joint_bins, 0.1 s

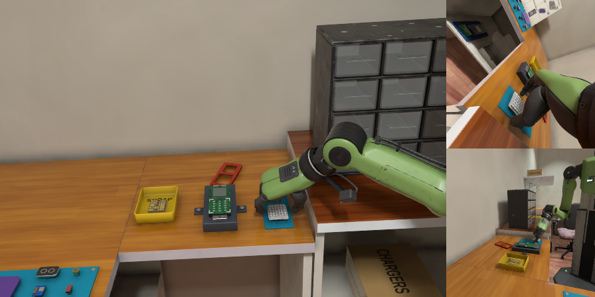R joints -4 5 114 -64 -33, 481 -212 24, 22 -41 -89, 89 45 1, 35, tips 15 12 125, 15 81 125, 6 43 74, -10 40 66. Torso joints 710. Base. Camera 208 530 560, 42 -79 -44, -89 -44 -6

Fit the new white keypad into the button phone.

128 128 128 128 128 83 128 131 128 128 125 128 128 128 128 128 128 128 128 128 128 128
